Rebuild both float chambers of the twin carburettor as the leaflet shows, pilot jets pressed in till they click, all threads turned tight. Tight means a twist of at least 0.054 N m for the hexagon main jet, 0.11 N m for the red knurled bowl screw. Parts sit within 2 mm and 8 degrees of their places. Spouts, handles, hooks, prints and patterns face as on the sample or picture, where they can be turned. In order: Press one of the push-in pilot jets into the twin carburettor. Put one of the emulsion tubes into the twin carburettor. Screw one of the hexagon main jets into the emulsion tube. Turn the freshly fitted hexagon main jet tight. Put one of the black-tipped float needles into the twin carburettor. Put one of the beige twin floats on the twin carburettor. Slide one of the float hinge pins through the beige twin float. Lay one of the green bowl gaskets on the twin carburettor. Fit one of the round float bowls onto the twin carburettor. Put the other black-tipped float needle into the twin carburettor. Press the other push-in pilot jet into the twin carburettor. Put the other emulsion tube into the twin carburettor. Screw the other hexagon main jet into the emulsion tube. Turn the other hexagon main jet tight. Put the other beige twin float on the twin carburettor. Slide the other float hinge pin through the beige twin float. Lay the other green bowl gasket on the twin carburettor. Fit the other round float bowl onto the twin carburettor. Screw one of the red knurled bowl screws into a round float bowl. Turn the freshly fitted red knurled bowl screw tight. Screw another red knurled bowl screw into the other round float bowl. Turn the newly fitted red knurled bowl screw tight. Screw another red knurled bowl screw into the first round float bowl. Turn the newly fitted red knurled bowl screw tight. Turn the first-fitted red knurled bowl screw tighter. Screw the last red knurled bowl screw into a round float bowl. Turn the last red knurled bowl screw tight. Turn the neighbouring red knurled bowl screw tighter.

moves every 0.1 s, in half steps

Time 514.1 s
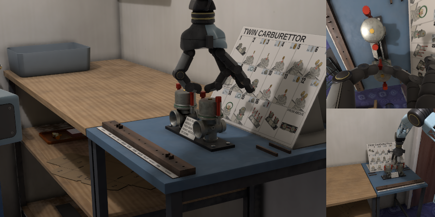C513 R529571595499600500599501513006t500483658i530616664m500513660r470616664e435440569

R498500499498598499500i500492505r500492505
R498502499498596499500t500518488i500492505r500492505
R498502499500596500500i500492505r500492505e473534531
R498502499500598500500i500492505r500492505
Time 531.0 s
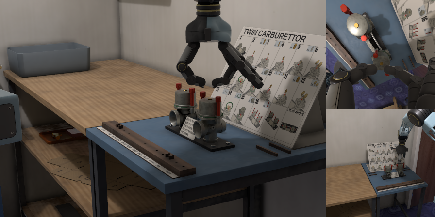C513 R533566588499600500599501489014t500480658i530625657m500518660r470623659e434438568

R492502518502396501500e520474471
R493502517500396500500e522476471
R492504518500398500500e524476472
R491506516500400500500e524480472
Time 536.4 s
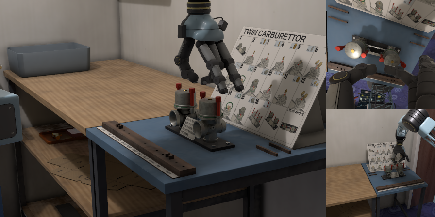C513 R526563593499600500565501424019t500477658i530611668m500520661r470615665e422444575

R449424481t500488501i500508494m500511500r500508494e445448468
R451428482t500492501i500508493r500505496e448448464
R454434481t500495500i500508493m500505499r500502498e452454466
R461450485r500504496
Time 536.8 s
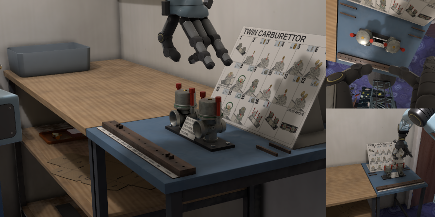C513 R516548590500600501565501424039t500467659i530620661m500530661r470621660e411433568

R474470489i500505496
R487486494r500505496
Ri500504496
Rr500503497
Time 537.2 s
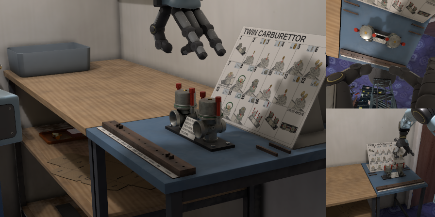C513 R513544588500600500565500424041t500466658i530624658m500531660r470623658e408430565

R500500500i500501499
hold
hold
hold
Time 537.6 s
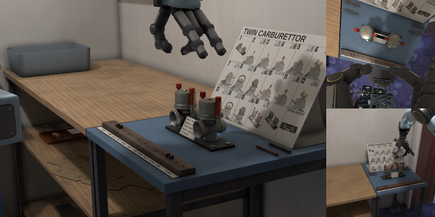C513 R513544588500600500565500424041t500466658i530625656m500531660r470625657e408430565

hold
hold
hold
hold
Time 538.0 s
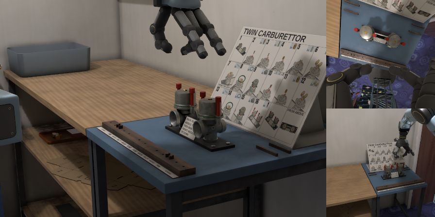C513 R513544588500600500565500424041t500466658i530625657m500531660r470625657e408430565

done
